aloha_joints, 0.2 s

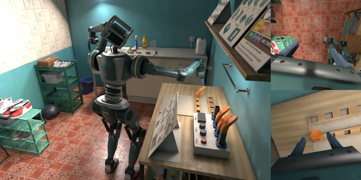R joints 60 60 -44 59 -128 92 65, 512 -608 174, 8 -27 -96, -96 -27 0, 71. L joints 147 -10 110 101 35 78 106, 314 475 411, 0 0 -100, 0 -100 0, 110. Torso joints 393. Base. Camera -1168 -870 870, 78 45 -43, 49 -87 -3
[2.573, -0.183, 1.919, 1.769, 0.606, 1.365, 1.846, 1.00, 1.052, 1.039, -0.768, 1.022, -2.229, 1.598, 1.127, 0.64, 0.393, 0.000, 0.000, 0.000]

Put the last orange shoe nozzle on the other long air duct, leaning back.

[2.573, -0.182, 1.919, 1.769, 0.606, 1.365, 1.846, 1.00, 1.029, 1.023, -0.775, 1.004, -2.234, 1.558, 1.136, 0.64, 0.393, 0.000, 0.000, 0.000]
